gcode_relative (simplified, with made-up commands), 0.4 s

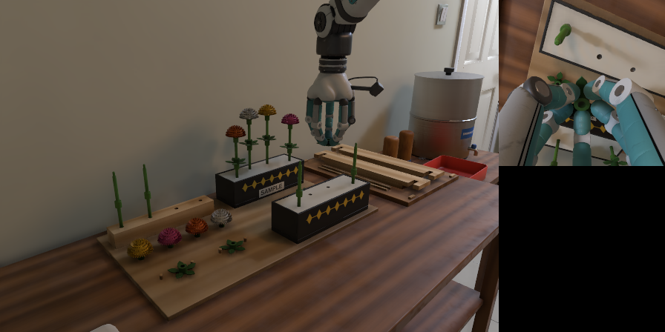R 570 -359 190, 0 0 -100, 79 62 0, 18, tips 0 -17 147, 17 -6 148, 11 14 148, -10 14 148, -16 -6 148. Base. Camera 278 477 441, 49 -80 -34, -86 -51 -2

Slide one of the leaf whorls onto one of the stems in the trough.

G91 G1 X-48.7 Y-19.6 Z59.5 A0.0 B-0.1 C-2.7 S3.6
